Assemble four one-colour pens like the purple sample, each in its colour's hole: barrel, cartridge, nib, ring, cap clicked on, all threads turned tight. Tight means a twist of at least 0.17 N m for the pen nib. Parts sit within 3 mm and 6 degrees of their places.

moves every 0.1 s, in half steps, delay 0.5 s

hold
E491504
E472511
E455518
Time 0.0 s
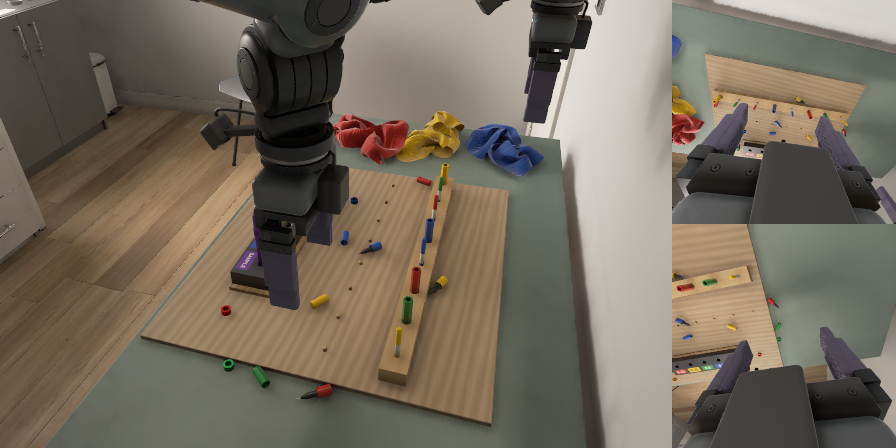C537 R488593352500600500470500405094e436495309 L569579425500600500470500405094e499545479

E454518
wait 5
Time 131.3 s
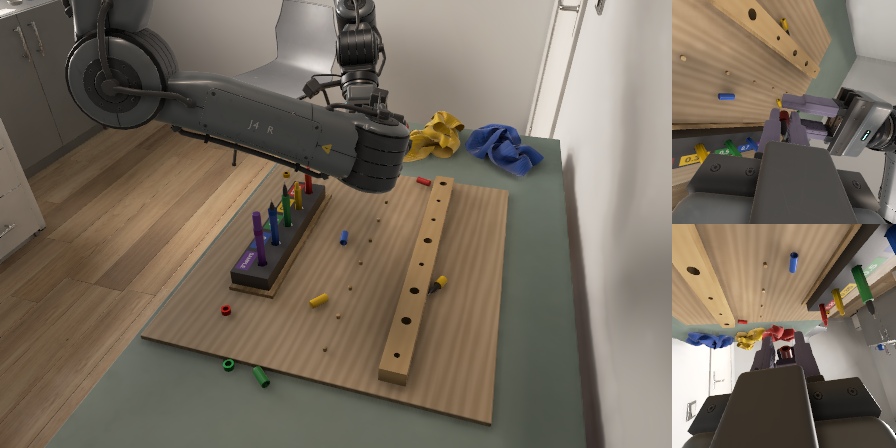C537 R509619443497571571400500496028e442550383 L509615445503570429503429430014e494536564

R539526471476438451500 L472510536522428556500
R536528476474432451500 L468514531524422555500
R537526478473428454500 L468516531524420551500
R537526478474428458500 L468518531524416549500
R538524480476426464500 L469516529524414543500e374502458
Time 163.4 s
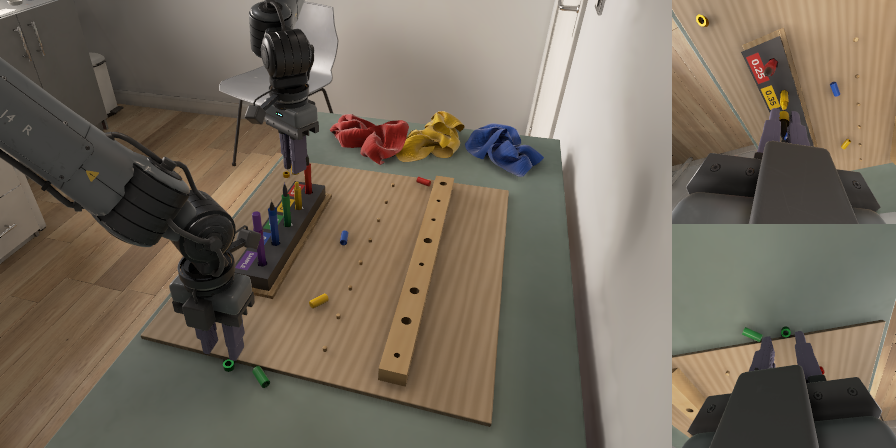C537 R456647372500600500405500530030e400524359 L478626463502600500568499427014e484545547

L500510500
L500508500
L500506500
hold
hold
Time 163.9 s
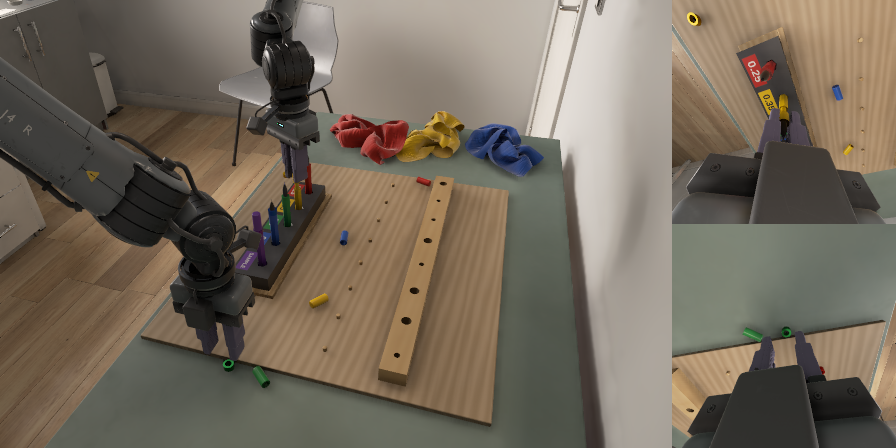C537 R456647372500600500405500530030e400524359 L478631463501600500568499427014e481545546

hold
L500504500500526500500
L500508500500556500500
L503508501500582500500
L500506500500602500500e554500504
L499504498500610500500
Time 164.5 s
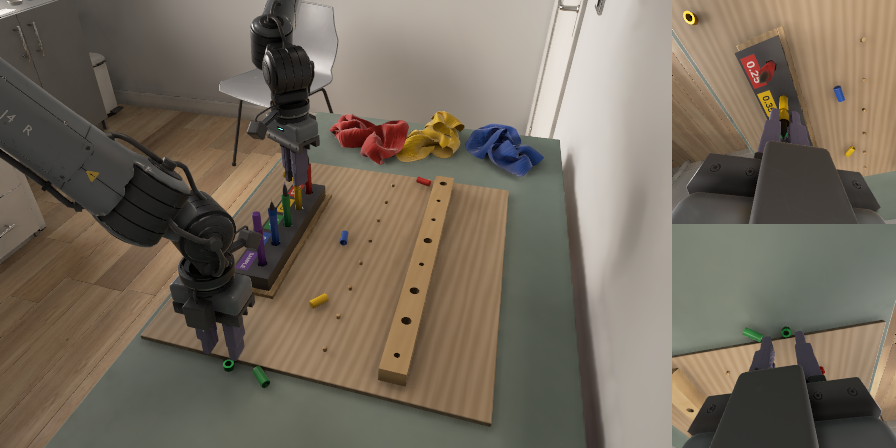C537 R456647372500600500405500530030e400524359 L478632463501600500568499427014e480546546

L500504500500610500500
L500504500498612501500
L500504500498612501500e551498488
L499504498500610500500
L499504498500610500500
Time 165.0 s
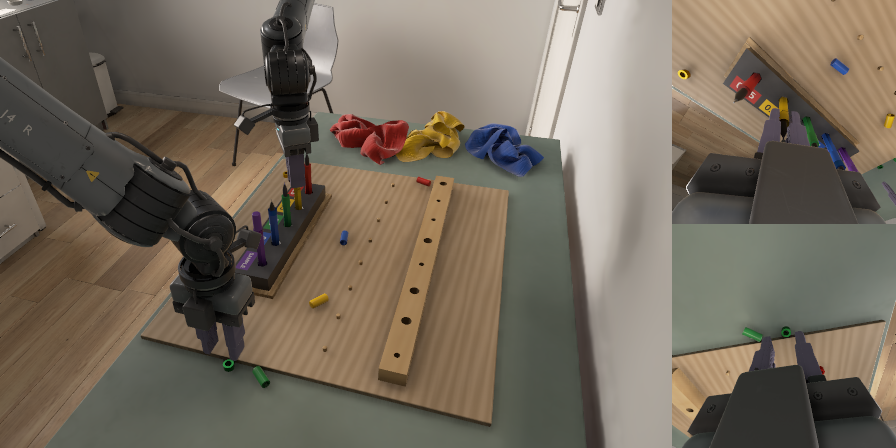C537 R456647372500600500405500530030e400524359 L478634464502600500514499401014e489546546

L500504500500612500500e553498469
L500504500500612500500
L499504498501610502500
L499504498500610500500e555496449
L500504500500612500500
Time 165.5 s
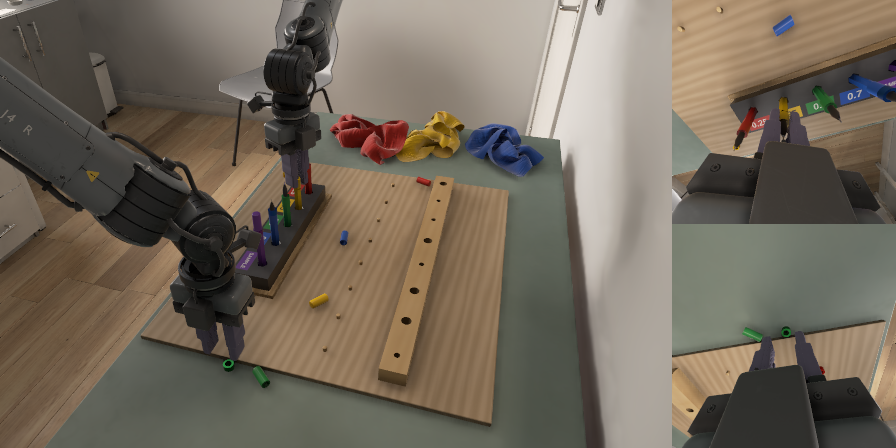C537 R456647372500600500405500530030e400524359 L478634464501600498420500440014e503545544

L500504500500612500500
L499502498500612500500e558484430
L499502498500612500500
L499504498500612500500
L499504498500610500500
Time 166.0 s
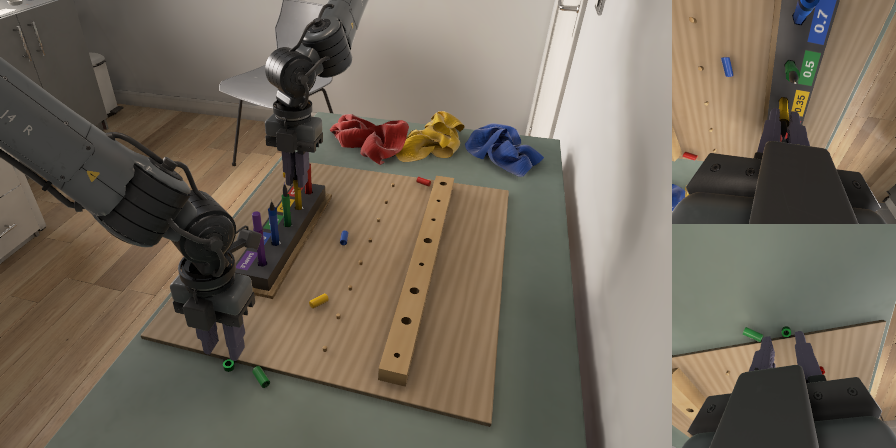C537 R456647372500600500405500530030e400524359 L478634464499600499409500541014e517544534

L499502498500610500500
L500504500500612500500e528472428
L500504500500612500500e513484454
R500500500 L499504498500608500510e500498485
L499504498500590500500e494504502
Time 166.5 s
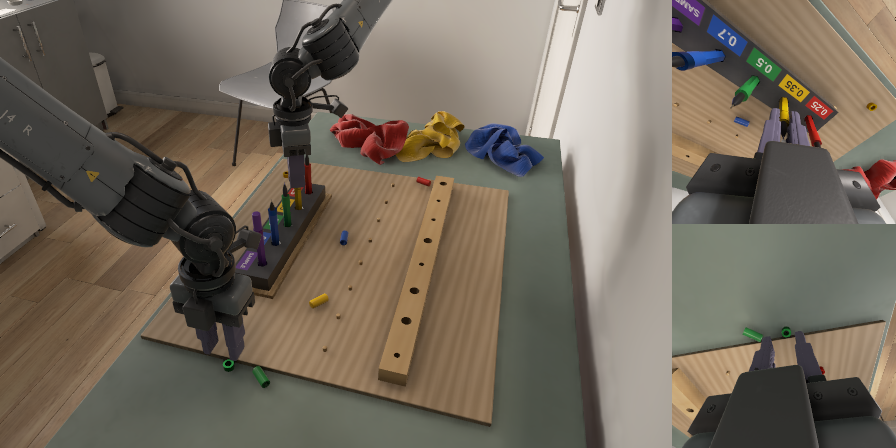C537 R456647372500600500405500530030e400524359 L478634464499600500494499600014e532539516

L499504498500566500500e496502501
L499502498500536500500
hold
hold
hold
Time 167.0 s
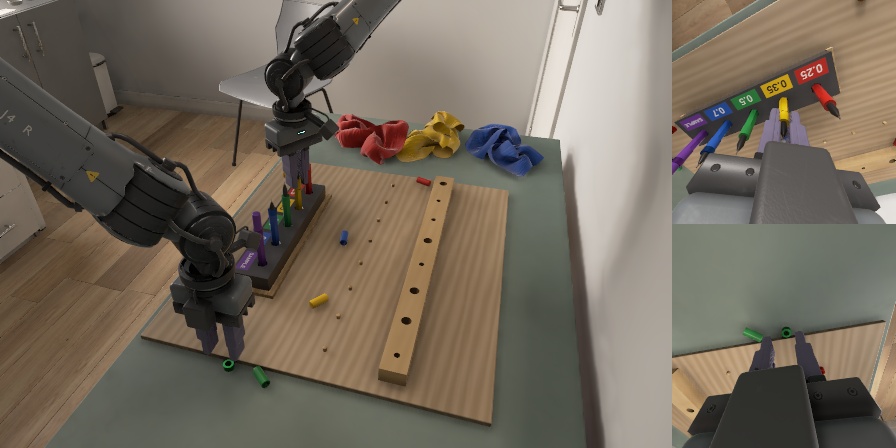C537 R456647372500600500405500530030e400524359 L478634464500600502584499554014e538534502

L500500500500500500500
hold
hold
hold
L499500498500474500500
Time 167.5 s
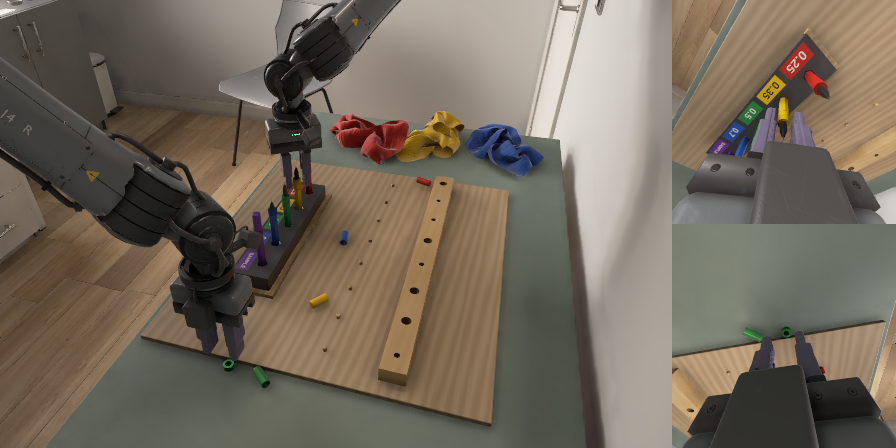C537 R456647372500600500405500530030e400524359 L478634464500600502597499525024e538534501

L499500498500444500500
L499502503500420500500
L499500503500400500500
L499500503500392500500
L500502500500392500500
L500502500500392500500
L500500500500390500500
L500500500500390500500
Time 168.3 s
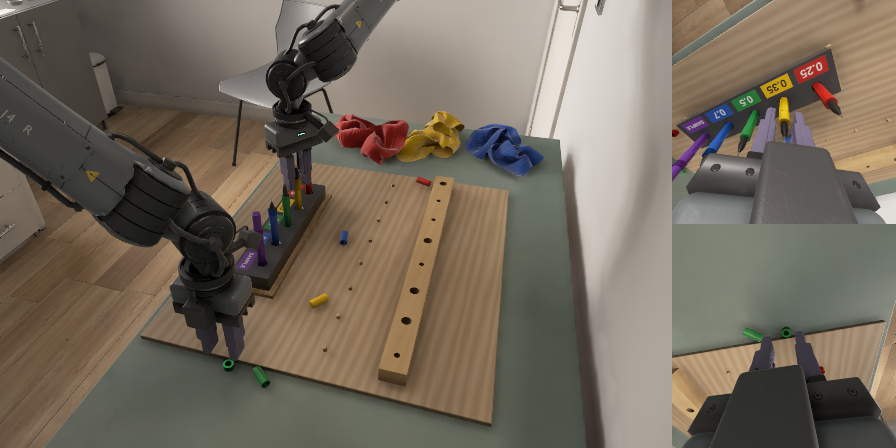C537 R456647372500600500405500530030e400524359 L478634463499600502574499567024e535538509

L500500500499392498500
L500500500499392498500
L500500500500392500500
L499500498500392500500
L499500498500392500500
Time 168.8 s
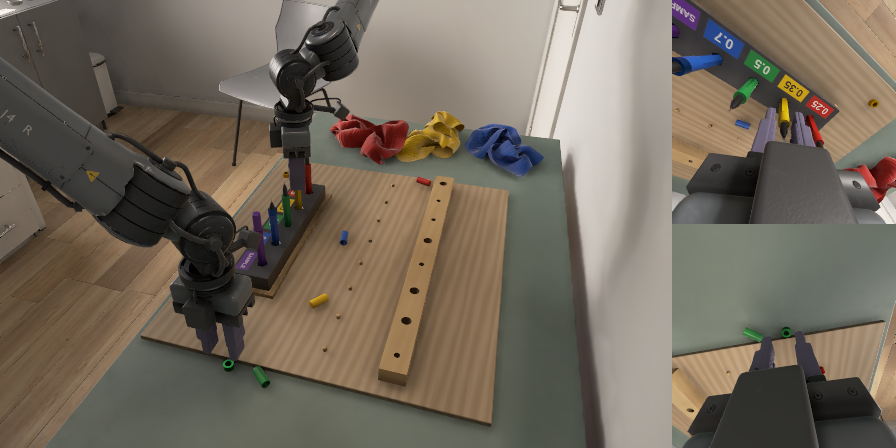C537 R456647372500600500405500530030e400524359 L478634464497600501477499597024e521544529

L499500498500392500500
L500500500500392500500
L500500500500392500500
L500500500502392499500
L499500498502392499500
